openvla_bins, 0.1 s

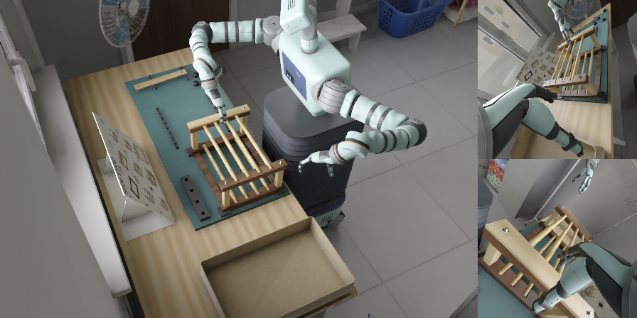R -79 -177 1840, -2 64 77, 43 70 -57, 79, tips 13 -9 104, 17 88 104, 4 78 106. L 259 40 1551, -2 64 77, 97 21 -15, 81, tips 13 10 103, 18 -89 104, 3 -90 105. Base. Camera 1489, 1 -64 -76

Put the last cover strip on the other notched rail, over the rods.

128 128 128 128 128 128 255 127 128 128 128 128 128 128 128 128 128 128 128 128 128 128 255 128 128 128 128 128 128 128 128 128 128 128 128
